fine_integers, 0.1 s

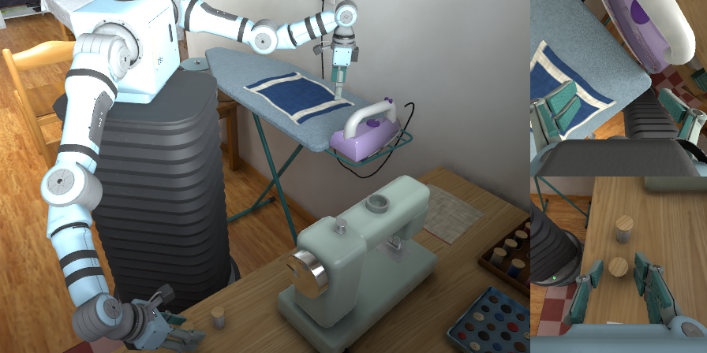R 268 -531 41, 41 46 -78, 75 -67 0, 50. L 552 212 262, 0 0 -100, 0 -100 0, 120. Camera 509 -993 819, -12 79 -60, 99 15 0
26802,-53124,4092,-24995,-11182,-8693,5046,55190,21196,26171,31414,-2,0,12000

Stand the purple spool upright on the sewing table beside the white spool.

26770,-53207,6471,-25001,-11189,-8690,5049,55176,21214,26170,31412,-3,0,12000
